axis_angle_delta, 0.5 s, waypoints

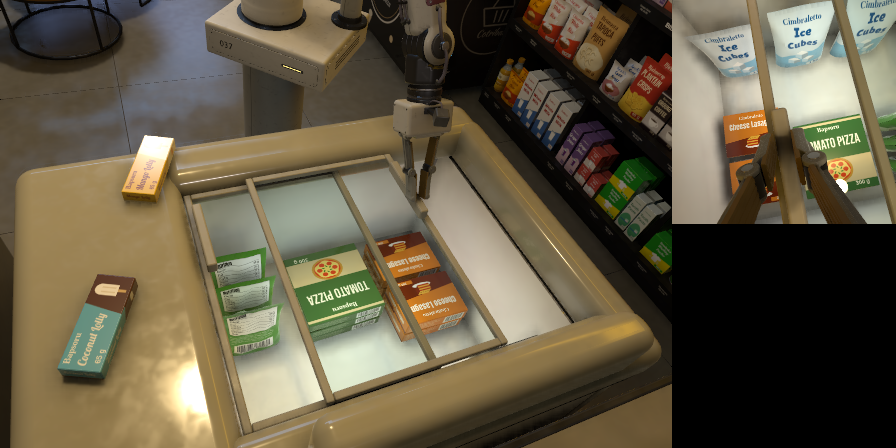R 318 496 793, 34 27 -90, 71 -70 6, 18. Camera 1054 555 1486, -63 -18 -76, -40 91 12

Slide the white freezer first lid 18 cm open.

position: 0.0 0.0 0.0; gripper: 4.5
